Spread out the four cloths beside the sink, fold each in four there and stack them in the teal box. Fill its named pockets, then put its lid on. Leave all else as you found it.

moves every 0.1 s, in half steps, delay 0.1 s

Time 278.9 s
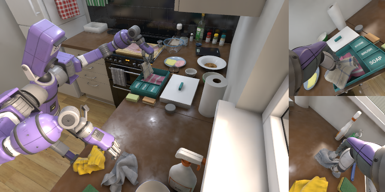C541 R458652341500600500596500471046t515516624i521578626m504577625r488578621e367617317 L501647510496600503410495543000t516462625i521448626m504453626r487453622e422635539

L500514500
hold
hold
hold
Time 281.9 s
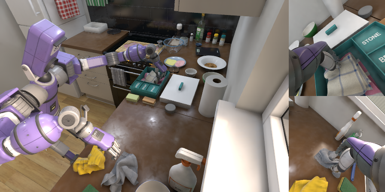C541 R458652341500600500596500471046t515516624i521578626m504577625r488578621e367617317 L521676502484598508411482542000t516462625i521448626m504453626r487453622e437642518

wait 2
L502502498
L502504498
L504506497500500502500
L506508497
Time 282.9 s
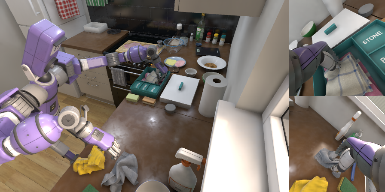C541 R458652341500600500596500471046t515516624i521578626m504577625r488578621e367617317 L523678501483598508411481542000t516462625i521448626m504453626r487453622e439642515

L502504498500500502500
hold
hold
hold
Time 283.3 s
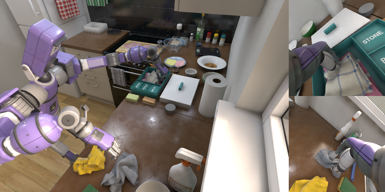C541 R458652341500600500596500471046t515516624i521578626m504577625r488578621e367617317 L523679501483598508411481542000t516462625i521448626m504453626r487453622e439641514

hold
Lt504464481i497523489m501509494r500498500
Lt502481491i499509495m500498497r500492500
Lt499504499i500489500m499486500r499482500
Lt498515500i499488499m498481500r499481500
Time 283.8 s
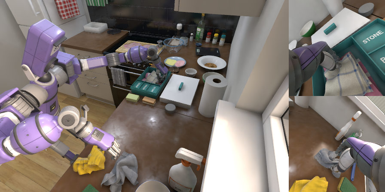C541 R458652341500600500596500471046t515516624i521578626m504577625r488578621e367617317 L523679501483598508411481542000t517461624i522446626m506450625r487449622e439641514

Lt498518501i499483499m499481501r501486500
Lt499513501i499488500m500486500r501492500
Lt500504500i500495500m499490499
Lm499493499
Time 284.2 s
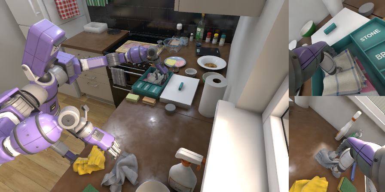C541 R458652341500600500596500471046t515516624i521578626m504577625r488578621e367617317 L523679501482598508411481542032t515477624i521430625m504430625r488431622e439641515

hold
Lm500498500
Lt500496500i500502500m501498501r500503500
Lt501489498i500506499m501502500
Lt501482495i499510497m501505499
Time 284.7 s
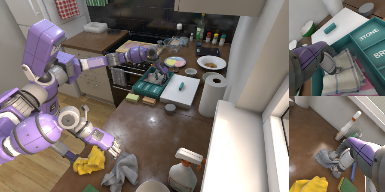C541 R458652341500600500596500471046t515516624i521578626m504577625r488578621e367617317 L523679501482598508411481542033t515475624i521431625m504425625r487430622e439641514

Lt501484495i499509497m500506499r500502500
Lt500494498i500504499r500502500
Lt499516504i501491502m500501501r500497500
hold
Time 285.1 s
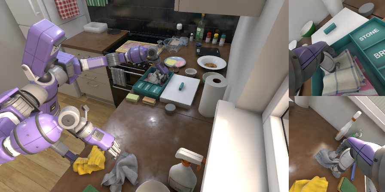C541 R458652341500600500596500471046t515516624i521578626m504577625r488578621e367617317 L523679501482598508411481542008t516459620i520440623m504431624r487434622e439641514

Lm500500501
L500494502i500498501
L500486500500500498500
L502476500
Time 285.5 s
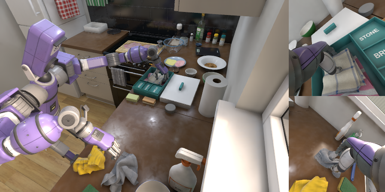C541 R458652341500600500596500471046t515516624i521578626m504577625r488578621e367617317 L523679501482598508411481542030t515476624i521431625m504430625r487430622e439641514

L502468500497500496500
L502460500497500496500
L500458500497500494500e495480511
L496458499497500494500
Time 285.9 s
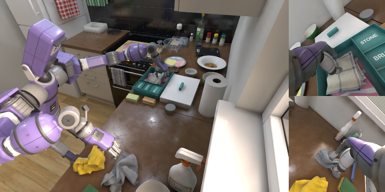C541 R458652341500600500596500471046t515516624i521578626m504577625r488578621e367617317 L523672501485599507411483542030t515476624i521431626m504431625r487430622e439639515

L494458501497500494500
L488462502497500492500
L482464503497500492500
L479470505497500492500
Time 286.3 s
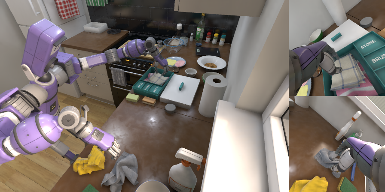C541 R458652341500600500596500471046t515516624i521578626m504577625r488578621e366617317 L522663501490599505410489542030t515476624i521431626m504431625r487430622e437636519

L480476503495500495500
L484484502495500497500
L490488501
L494494501500500498500
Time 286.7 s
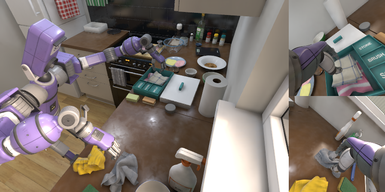C541 R458652341500600500596500471046t515516624i521578626m504577625r488578621e366617317 L518658501494600502410494542030t515476624i521431626m504431625r487430622e434637525

hold
hold
hold
hold
hold
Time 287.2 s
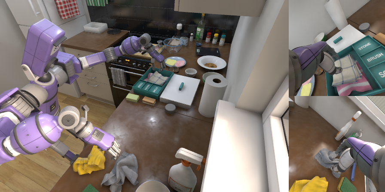C541 R458652341500600500596500471046t515516624i521578626m504577625r488578621e366617317 L518657501495600502410495542030t515476624i521431626m504431625r487430622e433637526

B492500500
B477500500
B462500500
B457500500
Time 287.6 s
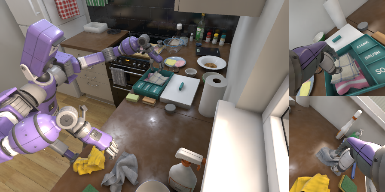C541 R453653343499600500596501471046t515516624i521578626m504577625r488578621e363617318 L513658503495600503410494543030t515476624i521431626m504431625r487430622e429637527

B460500500
B474500500
hold
hold
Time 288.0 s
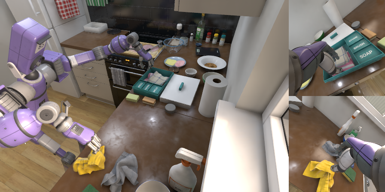C541 R437651347500600500596500471046t515516624i521578626m504577625r488578621e347617323 L497656508496600502410495542030t515476624i521431626m504431625r487430622e413637532

hold
hold
hold
hold
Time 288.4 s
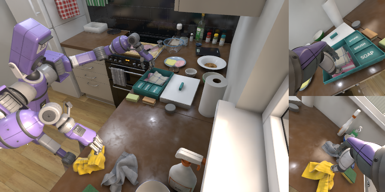C541 R439652347500600500596500471046t515516624i521578626m504577625r488578621e347617323 L498657507495600502410495543030t515476624i521431626m504431625r487430622e414637532

hold
hold
R500500502502500500500
R501502510508502499500
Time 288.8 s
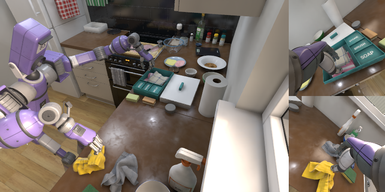C541 R439652347500600500596500471046t515516624i521578626m504577625r488578621e347617323 L498657507495600502410495543030t515476624i521431626m504431625r487430622e414637532

R503506522516504498500
R505510536526506496500
R505512548536508495500
R507510560546512495500
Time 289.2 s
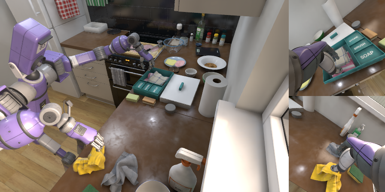C541 R440654353502599515595503468046t515516624i521578626m504577625r488578621e348618323 L498657507495600502410495542030t515476624i521431626m504431625r487430622e414637532

R506506568556516496500
R505500574564520499500
R501490581575524501500
R500480581586526506500
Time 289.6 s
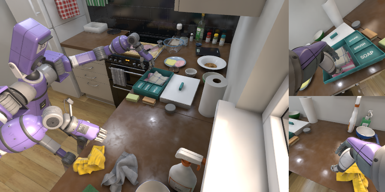C541 R441654370509583555590517460046t515516624i521578626m504577625r488578621e347623322 L498657507495600502410495542030t515476624i521431626m504431625r487430622e414637532

R499470577595530513500e493542493 Le500500500
R499460567598532520500e493544495
R500450555607534527500e487546494
R499442538612536532500e483542494
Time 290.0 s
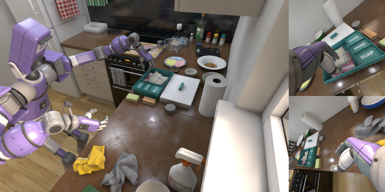C541 R441644388520530593576555466046t515516624i521578626m504577625r488578621e346631320 L498657507495600502410495542030t515476624i521431626m504431625r487430622e414637532

R501440520615536542500e481540495
R504438499618532548500e477540495
R505446479621530551500e477536497
R505456463625528557500e469540496
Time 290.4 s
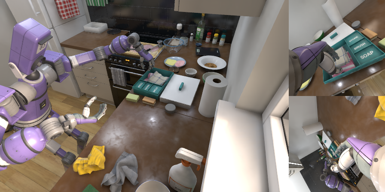C541 R443628390547461579549586514046t515516624i521578626m504577625r488578621e342640319 L498657507495600502410495543030t515476624i521431626m504431625r487430622e414637532

R505470451628524558500e467540497
R504486443625520557500e472534500
R503502437626516559500e470532500
R501516435626514559500
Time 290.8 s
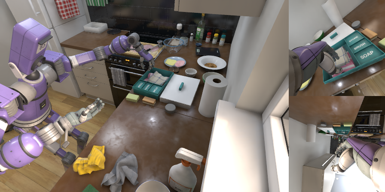C541 R445622376580442516523554581046t515516624i521578626m504577625r488578621e335647319 L498657507495600502410495543030t515476624i521431626m504431625r487430622e414637532

R497528436621514555500
R491540441616514550500e468526503
R488548447611512545500e470516502
R485552454607514541500e470514502
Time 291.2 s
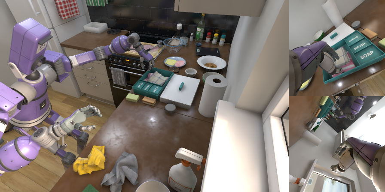C541 R445631361595487471525479594046t515516624i521578626m504577625r488578621e328653319 L498657507495600502410495543030t515476624i521431626m504431625r487430622e414637532

R482554460602516538500e472512502
R479556467596516535500
R478554473587516530500
R479550479574516526500
